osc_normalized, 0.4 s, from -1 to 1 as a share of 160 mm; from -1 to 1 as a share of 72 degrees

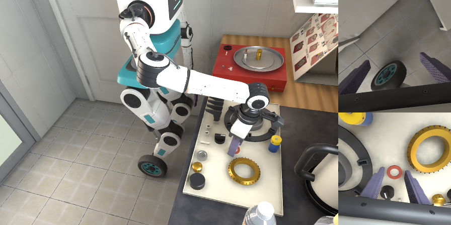R 478 -450 802, -12 4 -99, -33 -95 0, 51. L 100 319 288, -3 -6 -100, 88 -48 1, 128. Base. Camera 463 -1016 1512, -27 67 -69, 95 30 -8

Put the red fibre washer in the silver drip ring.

[-0.007, 0.012, -0.021, -0.034, -0.106, 0.001, 0.20, 0.000, 0.000, 0.000, 0.000, 0.000, 0.000, -1.00, 0.000, 0.000, 0.000]
